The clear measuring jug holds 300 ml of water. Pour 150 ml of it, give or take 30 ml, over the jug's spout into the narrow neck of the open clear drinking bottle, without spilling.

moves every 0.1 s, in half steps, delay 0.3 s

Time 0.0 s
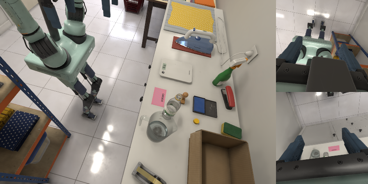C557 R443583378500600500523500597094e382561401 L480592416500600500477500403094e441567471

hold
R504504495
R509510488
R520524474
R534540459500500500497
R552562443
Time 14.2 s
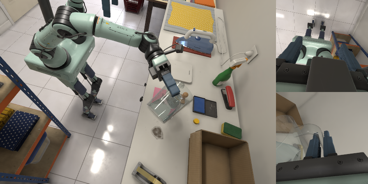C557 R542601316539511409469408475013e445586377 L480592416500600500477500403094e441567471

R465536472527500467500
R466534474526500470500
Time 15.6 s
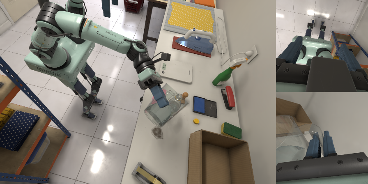C557 R534610309544521413448427456013e436581372 L480592416500600500477500403094e441567471

R466524483518528475500
R464532487517534474500
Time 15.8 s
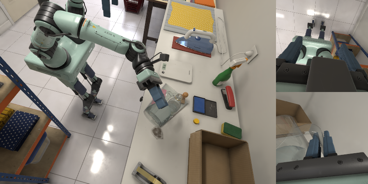C557 R532610308543522412443431455013e435580371 L480592416500600500477500403094e441567471

R467540492516536472500
R469544495515534470500
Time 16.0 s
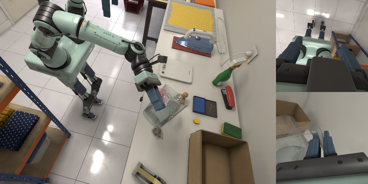C557 R529612306538524411436437456013e435581371 L480592416500600500477500403094e441567471

R473546498513534471500
R475550501513536471500
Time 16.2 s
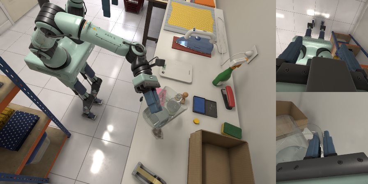C557 R527615305531526408427444460013e437582371 L480592416500600500477500403094e441567471

R478554506510536470500
R481558511509536469500
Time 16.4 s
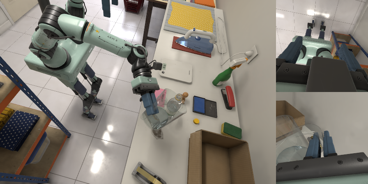C557 R524619305524528407419452465013e439583371 L480592416500600500477500403094e441567471

R482560513508536470500
R485564514506536471500
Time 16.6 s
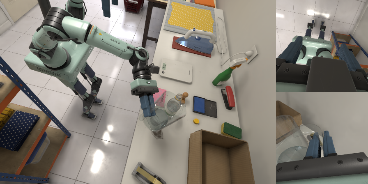C557 R522624305516529406412460473013e442586371 L480592416500600500477500403094e441567471

R487568517503536470500
R491570520502534468500e545550501
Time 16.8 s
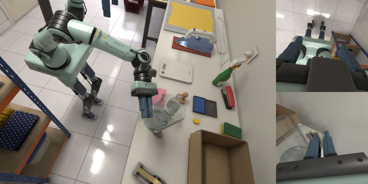C557 R521628305511530405408467479013e443587371 L480592416500600500477500403094e441567471

R493574523500534469500e545554501
R496578524500536469500
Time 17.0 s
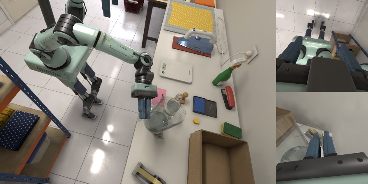C557 R520633307503531405404475489013e447590372 L480592416500600500477500403094e441567471

R496584524499536471500
R501590525496536470500
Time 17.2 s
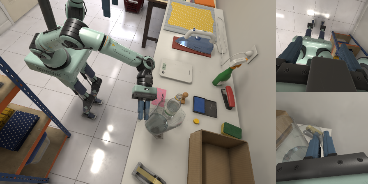C557 R519641309494532405401486501013e452596372 L480592416500600500477500403094e441567471

R503594524494534471500
R504590523494530475500
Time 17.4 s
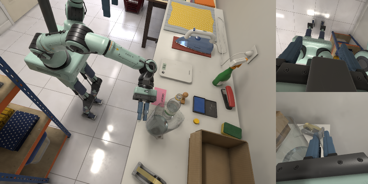C557 R518648311487533406401494512013e457602373 L480592416500600500477500403094e441567471

R503580521496526481500
R503562512
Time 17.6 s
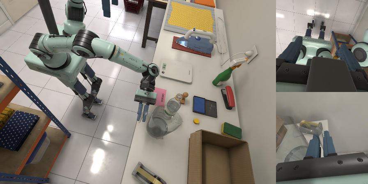C557 R519656313480533408402502522013e461609375 L480592416500600500477500403094e441567471

R501546506
R501526502
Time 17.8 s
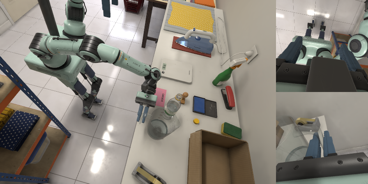C557 R519663314474533409405508530013e465616376 L480592416500600500477500403094e441567471

R501514502499500498500
hold
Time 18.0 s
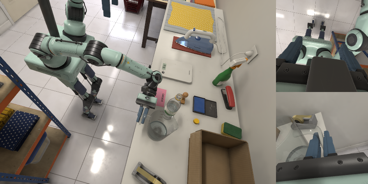C557 R519667315472533410406509533013e466621377 L480592416500600500477500403094e441567471

R500502500
hold
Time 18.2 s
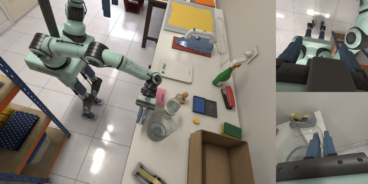C557 R519669315472533410406509533013e467622377 L480592416500600500477500403094e441567471

R500500500499500498500
hold
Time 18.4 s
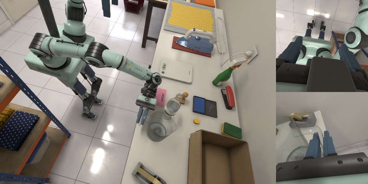C557 R519669315472533410406510533013e467622377 L480592416500600500477500403094e441567471

hold
R502500499500502500521
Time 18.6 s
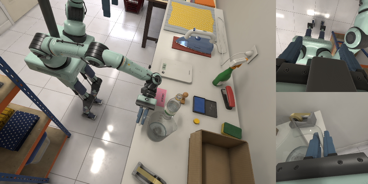C557 R519669315472533410406510533013e467622377 L480592416500600500477500403094e441567471

R503502501501502502500
R503500510
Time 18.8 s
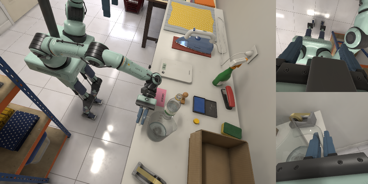C557 R519669315472533410406510533013e467622377 L480592416500600500477500403094e441567471

R510494524
R517480548
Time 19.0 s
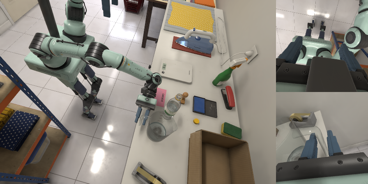C557 R519669315471533410406510534034e467623377 L480592416500600500477500403094e441567471

R525468569
R528454581
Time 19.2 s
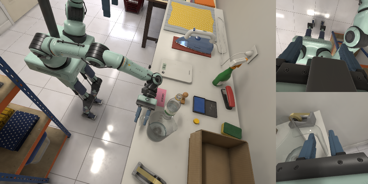C557 R519669316471533410406509534034e467623378 L480592416500600500477500403094e441567471

R528444581500500500530
R526432571
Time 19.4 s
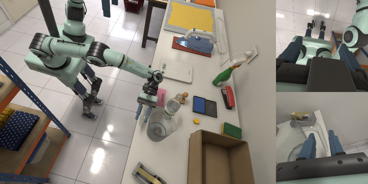C557 R521667322471533410406509534034e468623381 L480592416500600500477500403094e441567471

R521426558498500501528
R515436540
